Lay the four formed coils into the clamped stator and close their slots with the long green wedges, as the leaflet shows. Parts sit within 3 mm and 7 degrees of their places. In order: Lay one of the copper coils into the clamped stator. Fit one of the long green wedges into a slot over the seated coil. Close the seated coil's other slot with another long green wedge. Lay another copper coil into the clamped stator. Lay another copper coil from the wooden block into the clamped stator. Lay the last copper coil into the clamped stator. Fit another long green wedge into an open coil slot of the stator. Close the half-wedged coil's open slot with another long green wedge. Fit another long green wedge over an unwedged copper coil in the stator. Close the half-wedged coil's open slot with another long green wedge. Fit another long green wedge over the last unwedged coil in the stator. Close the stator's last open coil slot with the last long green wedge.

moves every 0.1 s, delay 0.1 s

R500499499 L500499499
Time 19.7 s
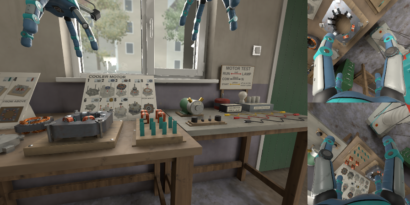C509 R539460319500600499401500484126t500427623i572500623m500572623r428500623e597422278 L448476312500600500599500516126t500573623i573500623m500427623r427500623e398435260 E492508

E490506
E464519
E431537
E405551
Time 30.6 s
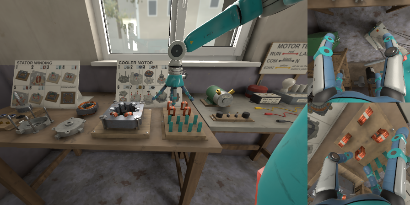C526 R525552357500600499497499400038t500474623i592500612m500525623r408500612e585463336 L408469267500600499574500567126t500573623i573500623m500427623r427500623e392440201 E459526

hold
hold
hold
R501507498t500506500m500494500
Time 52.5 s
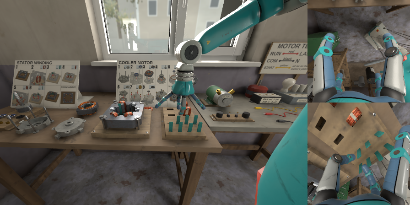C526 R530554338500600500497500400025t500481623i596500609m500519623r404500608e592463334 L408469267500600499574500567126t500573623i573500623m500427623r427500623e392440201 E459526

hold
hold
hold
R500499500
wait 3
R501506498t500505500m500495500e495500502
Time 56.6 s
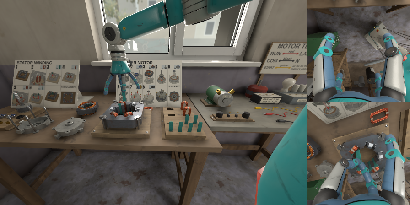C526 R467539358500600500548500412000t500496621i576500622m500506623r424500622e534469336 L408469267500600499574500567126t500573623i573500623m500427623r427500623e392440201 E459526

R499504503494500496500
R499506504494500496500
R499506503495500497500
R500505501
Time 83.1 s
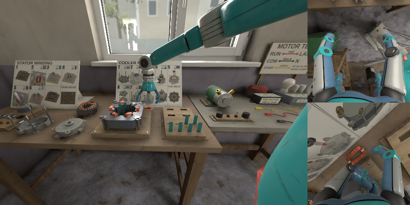C526 R495564378500600501505502400000t500523580i543500623m500495597r435500623e551483340 L408469267500600499574500567126t500573623i573500623m500427623r427500623e392440201 E459526

R500504500m500493489
R500510499
R500514500500501500500
R501514501
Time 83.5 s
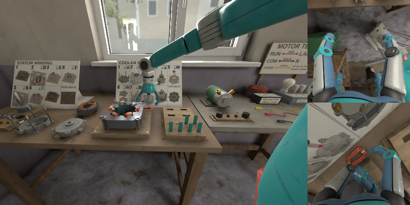C526 R495568378499600501505501400000t500524580i543500623m500495597r435500623e550484339 L408469267500600499574500567126t500573623i573500623m500427623r427500623e392440201 E459526

R501512500
R500510499501500500500
R500508499
R501507499
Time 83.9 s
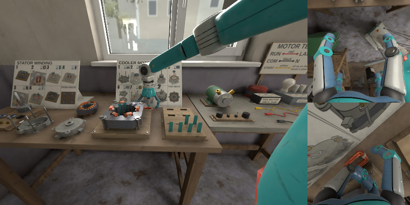C526 R495574378500600502504502400000t500524580i543500623m500495597r435500623e548488338 L408469267500600499574500567126t500573623i573500623m500427623r427500623e392440201 E459526

hold
R501500500
hold
hold
Ri490500500r506500500
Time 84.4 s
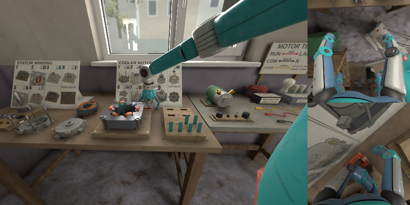C526 R495575379500600502504502400000t500524580i543500623m500495596r435500623e547490338 L408469267500600499574500567126t500573623i573500623m500427623r427500623e392440201 E459526

Ri494500503r517500503
Ri494500502r517500502
Ri493500502r516500501
Ri493500502r516500500
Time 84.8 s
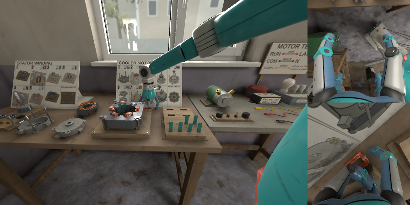C526 R495575379500600502504502400000t500524580i538500625m500495597r449500625e547490338 L408469267500600499574500567126t500573623i573500623m500427623r427500623e392440201 E459526

Rr516500499
Ri493500502r516500498
Rr513500497
Ri493500501r516500497
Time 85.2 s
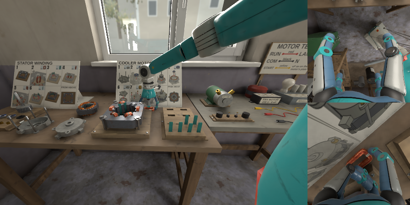C526 R495574379500600502504502400000t500524580i537500628m500495597r462500625e547490338 L408469267500600499574500567126t500573623i573500623m500427623r427500623e392440201 E459526

Ri490500500r516500497
Ri490500500r515500496
Rr515500496
Rr515500496
R502500499r515500496
R503497499
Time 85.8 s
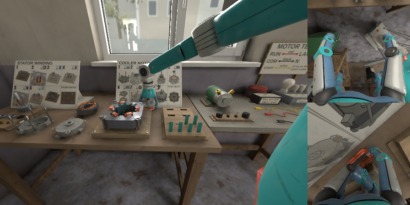C526 R495574379500600502504502400000t500524580i539500629m500495596r465500624e547490338 L408469267500600499574500567126t500573623i573500623m500427623r427500623e392440201 E459526

R502493500r515500496
R501488500i489500500r515500496
R500483499r515500496
R500480499i488500500r515500496
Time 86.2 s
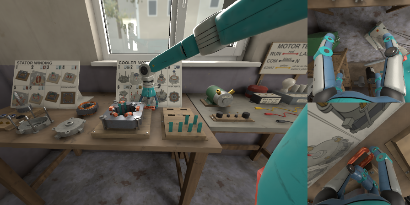C526 R495572379500600502504502400000t500524580i542500630m500495597r467500624e548488338 L408469267500600499574500567126t500573623i573500623m500427623r427500623e392440201 E459526

R500480499e504485503
R500484498
R501490499
hold
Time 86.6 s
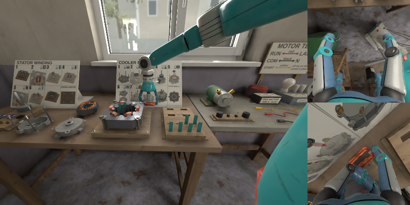C526 R495564378500600502504502400000t500524580i544500630m500495596r470500623e550482340 L408469267500600499574500567126t500573623i573500623m500427623r427500623e392440201 E459526

hold
R500498500
hold
R501497499
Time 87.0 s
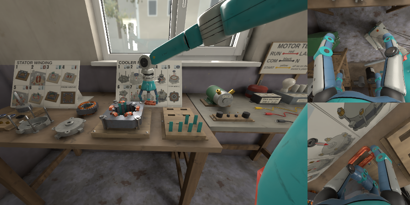C526 R495564378500600502504502400000t500524580i544500631m500495597r470500623e551481340 L408469267500600499574500567126t500573623i573500623m500427623r427500623e392440201 E459526

R507494498500497500500
R513491496500492499500
R521488494500486499500
R525487492500481499500
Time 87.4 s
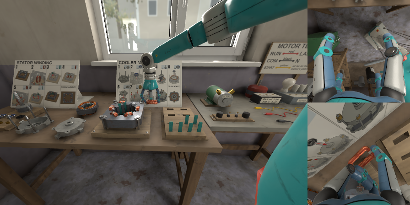C526 R499562377500600502512502401000t500524580i544500631m500495597r470500623e554480340 L408469267500600499574500567126t500573623i573500623m500427623r427500623e392440201 E459526

R524490490501477498500
R520494488501474498500
R518497487501472498500
R517499487500472497500
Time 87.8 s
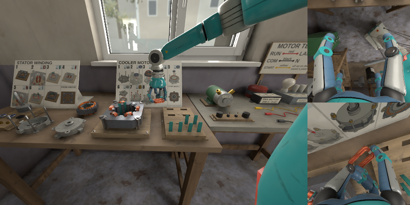C526 R509558373502600504547503412000t500524580i544500631m500495596r470500623e565475341 L408469267500600499574500567126t500573623i573500623m500427623r427500623e392440201 E459526

R516499487500473497500
R516499487501473498500
R516499487501473498500
R516499488500473498500
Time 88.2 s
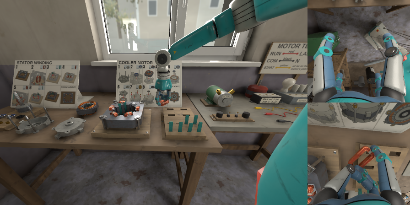C526 R516559368503600506579501439000t500524580i544500631m500495597r470500623e573472340 L408469267500600499574500567126t500573623i573500623m500427623r427500623e392440201 E459526

R516500488500472498500
R516502487501472498500
R515508488501474498500e510496497
R513513490501476498500
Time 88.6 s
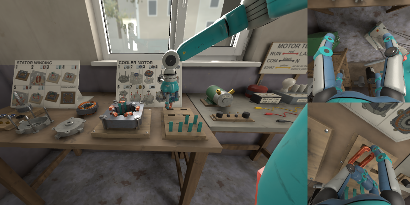C526 R523560363503600509597499477000t500524580i544500631m500495596r470500623e580470339 L408469267500600499574500567126t500573623i573500623m500427623r427500623e392440201 E459526

R508513494500484498500
R504512497500493499500
R501509499
R500506499
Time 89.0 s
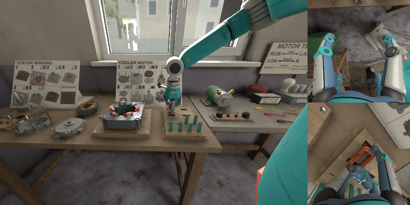C526 R526567361503599510600497497000t500524580i544500631m500495597r470500623e581472338 L408469267500600499574500567126t500573623i573500623m500427623r427500623e392440201 E459526

hold
hold
hold
Ri510500499r490500500
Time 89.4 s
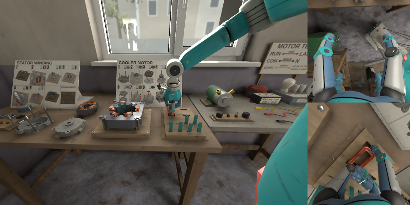C526 R525568361503599510600497496000t500524580i544500631m500495596r470500623e580473339 L408469267500600499574500567126t500573623i573500623m500427623r427500623e392440201 E459526

Ri510500498r488500500
Ri507500498r488500500
R501499499i507500497r488500500
Ri506500497r495500500
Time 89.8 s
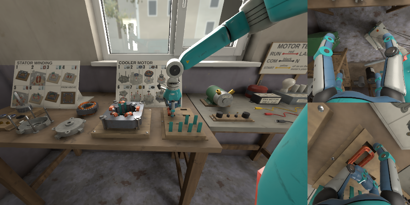C526 R525568361503599510600497496000t500524580i552500629m500495597r460500623e580473339 L408469267500600499574500567126t500573623i573500623m500427623r427500623e392440201 E459526

Ri506500497r498500500
R500499500i506500497r501500500
Ri506500497
Ri503500497
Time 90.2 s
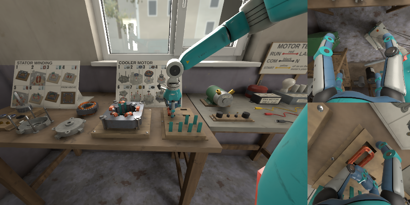C526 R525568361503599510600497496000t500524580i558500626m500495597r456500623e580473339 L408469267500600499574500567126t500573623i573500623m500427623r427500623e392440201 E459526

Ri501500498
hold
hold
R501494499t500491521i520500495m500502509r478500500
R501489499t500465538i534500487m500534527r450500487
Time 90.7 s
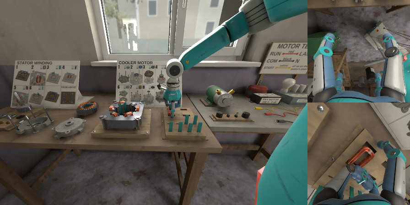C526 R525567361503599510600497496000t500524581i563500623m500495598r453500624e581472338 L408469267500600499574500567126t500573623i573500623m500427623r427500623e392440201 E459526

R500483497497500501500t500447542i529500489m500534525
R500480495494499502500t500453533i518500490m500530514r474500490
R501483494494499502500t500472511r490500493
R501489494494500502500t500488503i505500496m500507501r494500495
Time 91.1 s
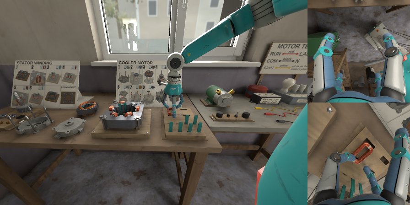C526 R525561359501600504600499497037t500476621i592500612m500527622r409500613e583470338 L408469267500600499574500567126t500573623i573500623m500427623r427500623e392440201 E459526

R500494496
hold
R500498499
Rr499500499
R501499500
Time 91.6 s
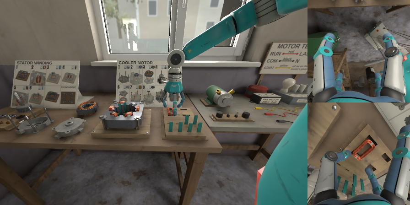C526 R525559358500600500600500497050t500469623i596500608m500531623r405500609e584469337 L408469267500600499574500567126t500573623i573500623m500427623r427500623e392440201 E459526

R501504500
R501509499
R501513499
R501514499
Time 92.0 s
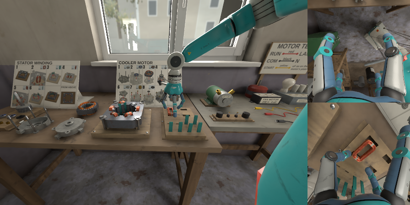C526 R525562358500600500600500497050t500468623i596500608m500531623r404500608e584470338 L408469267500600499574500567126t500573623i573500623m500427623r427500623e392440201 E459526

R501512499
R500510499500500501500
R501508499
R501506500
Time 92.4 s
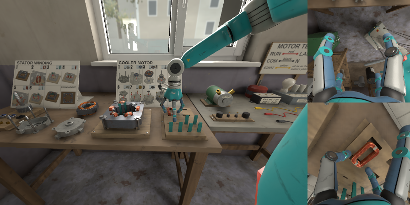C526 R525568358500600500600500497050t500468623i596500608m500531623r404500608e582473338 L408469267500600499574500567126t500573623i573500623m500427623r427500623e392440201 E459526

hold
R500500499
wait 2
Rt500505500m500496500
hold
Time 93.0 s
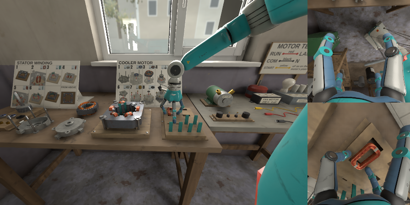C526 R525569358499600500600501497050t500468623i596500608m500531623r404500608e582474338 L408469267500600499574500567126t500573623i573500623m500427623r427500623e392440201 E459526

Rt500506500m500495500
Rt500505500m500495500
Rt500505500m500495500
Rt500505500m500495500
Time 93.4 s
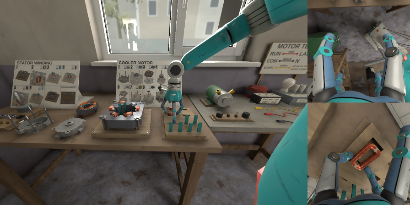C526 R525569358499600500600501497039t500475623i596500608m500527623r404500608e582474338 L408469267500600499574500567126t500573623i573500623m500427623r427500623e392440201 E459526

Rt500506500m500495500
Rt500501500m500499500
Rt500504498i498500501m500494498r501500502
Rt500505497i495500504m500492497r503500503
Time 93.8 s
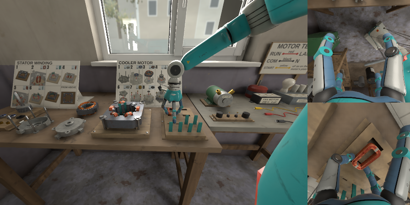C526 R525569358499600500600501497032t500478624i596500609m500524623r404500608e582474338 L408469267500600499574500567126t500573623i573500623m500427623r427500623e392440201 E459526

Rt500506497i495500504m500491497r505500504
Ri495500504r506500505
Rt500505498i495500504m500492497
Ri495500504r501500501
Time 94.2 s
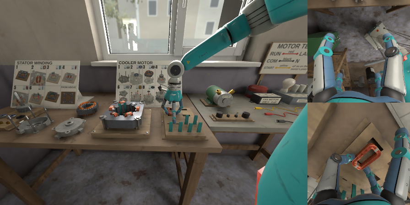C526 R525569358499600500600500497031t500479623i591500613m500523623r411500614e582474338 L408469267500600499574500567126t500573623i573500623m500427623r427500623e392440201 E459526

Ri494500504
hold
hold
R500495501i498500501
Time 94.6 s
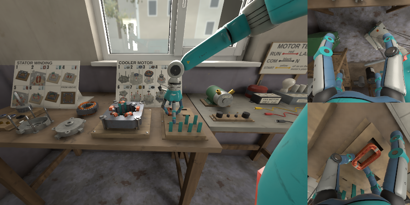C526 R525569358499600500600501497031t500479623i585500617m500523623r411500615e582474338 L408469267500600499574500567126t500573623i573500623m500427623r427500623e392440201 E459526

R499492503
R500490505
R500490506
R501490507
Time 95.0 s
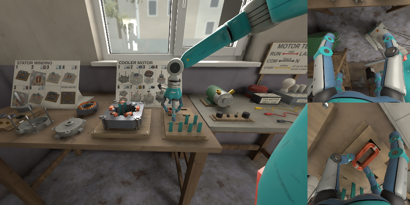C526 R525567359499600500600501497031t500479623i583500618m500523623r411500615e582473338 L408469267500600499574500567126t500573623i573500623m500427623r427500623e392440201 E459526

R501490507502499500500
R501490507505500500500
R501489507507500500500
R501490507509500499500
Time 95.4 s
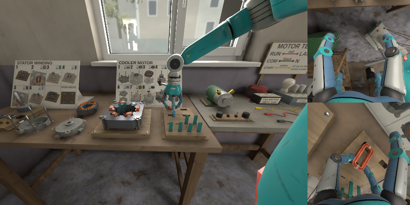C526 R525563363499600504600501497031t500479623i583500618m500523623r411500615e583471338 L408469267500600499574500567126t500573623i573500623m500427623r427500623e392440201 E459526

R500491508510500499500
R500492509510500500500
R501493509510500500500
R501494510508500500500
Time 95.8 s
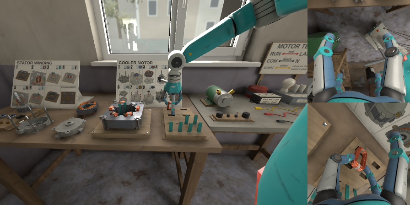C526 R525560367500598519600500497031t500479623i583500618m500523623r411500615e584469338 L408469267500600499574500567126t500573623i573500623m500427623r427500623e392440201 E459526

R501496510505500500500e496497501
R501495509503500500500
R500494505
R501494501
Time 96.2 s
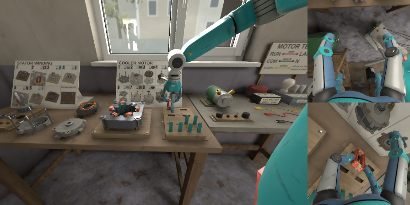C526 R525558371500597526600500497031t500479623i583500618m500523623r411500615e583468338 L408469267500600499574500567126t500573623i573500623m500427623r427500623e392440201 E459526

R501493498
R500494498
hold
hold
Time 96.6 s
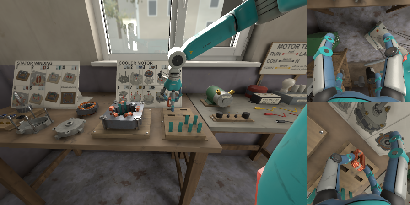C526 R525557371500597526600500497031t500479623i583500618m500523623r411500615e584467337 L408469267500600499574500567126t500573623i573500623m500427623r427500623e392440201 E459526

hold
R501499493496500500500
R501498488492500500500
R500498484489500500500
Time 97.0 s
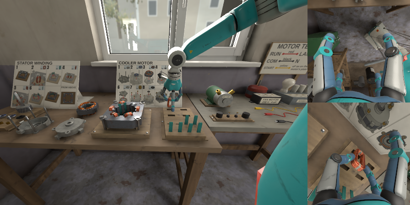C526 R525557369500598522600500497031t500479623i583500618m500523623r411500615e584467337 L408469267500600499574500567126t500573623i573500623m500427623r427500623e392440201 E459526

R500498480487500501500
R500498478486500501500
R500498479486500501500
R500498483488500500500
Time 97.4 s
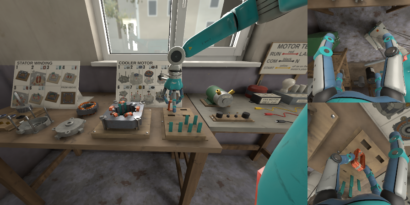C526 R525556361499600502600501498031t500479623i583500618m500523623r411500615e585467337 L408469267500600499574500567126t500573623i573500623m500427623r427500623e392440201 E459526

R501499487491501500500
R501499492495501500500
R501498497498500500500
hold
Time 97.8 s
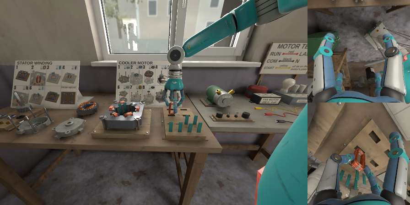C526 R525557356500600491600500497031t500479623i583500618m500523623r411500615e585468337 L408469267500600499574500567126t500573623i573500623m500427623r427500623e392440201 E459526

hold
hold
hold
R500501500498500501500
